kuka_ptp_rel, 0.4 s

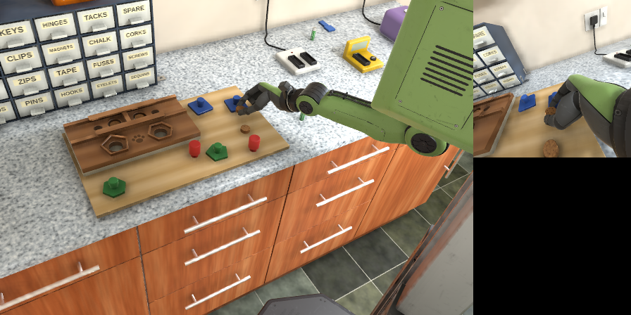R joints -10 7 94 -24 71, 506 -184 958, 57 51 -64, 67 -75 0, 8, tips 16 31 124, 16 64 125, 7 44 64, -10 42 57. Torso joints 927. Base. Camera 13 625 1722, 36 -60 -71, -81 -58 8

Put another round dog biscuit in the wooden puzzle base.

PTP_REL {A1 4.26, A2 -0.39, A3 0.82, A4 -5.13, A5 -0.26}
GRIP(0.0)
SET_index({index_x 0.0, index_y 0.9, index_z 0.0})
SET_middle({middle_x 0.1, middle_y 0.3, middle_z 1.1})
SET_ring({ring_x 0.0, ring_y 0.5, ring_z 1.7})
